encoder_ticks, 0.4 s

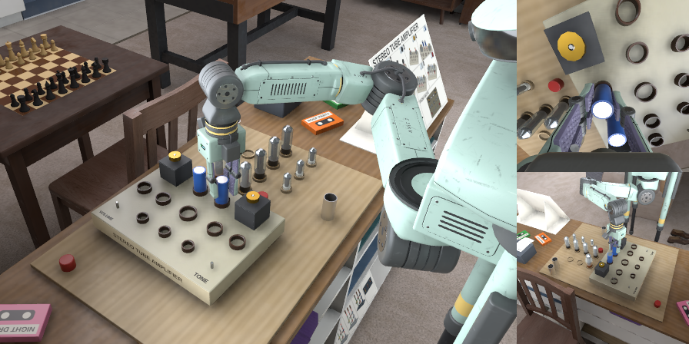R joints 65 99 -76 118 105 -97 -101, 638 -35 117, 0 0 -100, 41 91 0, 27. Torso joints 603. Base. Camera 170 595 785, 40 -67 -62, -84 -54 4
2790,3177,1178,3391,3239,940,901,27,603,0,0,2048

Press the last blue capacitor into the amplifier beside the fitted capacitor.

2791,3172,1156,3397,3226,956,901,16,603,0,0,2048
